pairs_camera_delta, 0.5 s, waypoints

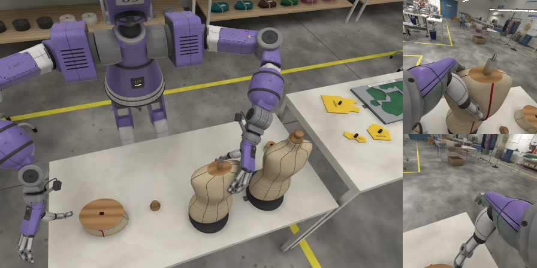R -469 331 829, 32 72 61, -42 69 -60, 96, tips 15 -33 110, 21 126 110, 4 127 112, -13 127 108. L 78 137 867, -71 60 37, -33 -75 57, 96, tips 15 14 122, 21 -104 125, 4 -106 126, -12 -104 122. Base. Camera 1788, 7 -63 -78

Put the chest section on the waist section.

R: position x=+0 y=+0 z=+0 rotation rx=+0.1 ry=-0.1 rz=+0.0 thumb thumb_x=+0 thumb_y=-1 thumb_z=+0 index index_x=+0 index_y=+1 index_z=+0 middle middle_x=+0 middle_y=+0 middle_z=+0 ring ring_x=+0 ring_y=+0 ring_z=+0 | L: position x=+0 y=+0 z=+2 rotation rx=+0.2 ry=-0.1 rz=+0.1 thumb thumb_x=-1 thumb_y=+17 thumb_z=-10 index index_x=+0 index_y=-20 index_z=-14 middle middle_x=+0 middle_y=-13 middle_z=-8 ring ring_x=+0 ring_y=-14 ring_z=-6 | base forward=+0 left=+0 turn_left=+0.0
